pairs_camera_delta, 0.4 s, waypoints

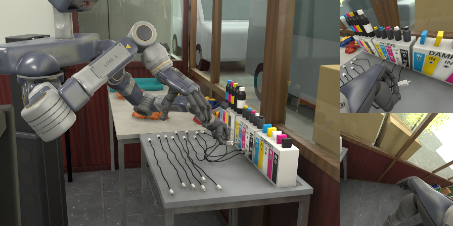R 39 14 1028, 0 96 28, 95 9 -30, 96, tips 15 -12 123, 21 106 124, 4 106 125, -13 107 122, -28 104 102. L 238 137 1664, 31 95 2, -48 18 -86, 0, tips 16 -38 106, 19 -52 107, 7 -44 63, -10 -41 57, -22 -41 51. Base. Camera 692, 0 -96 -28

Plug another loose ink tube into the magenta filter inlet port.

R: position x=+0 y=+0 z=+0 | L: position x=+10 y=-10 z=+95 rotation rx=-1.8 ry=-27.4 rz=-6.4 thumb thumb_x=+5 thumb_y=-25 thumb_z=-18 index index_x=+5 index_y=+23 index_z=-18 middle middle_x=+0 middle_y=+0 middle_z=+0 ring ring_x=+0 ring_y=-1 ring_z=-1 little little_x=+0 little_y=-1 little_z=+0 | base forward=+0 left=+0 turn_left=+0.0
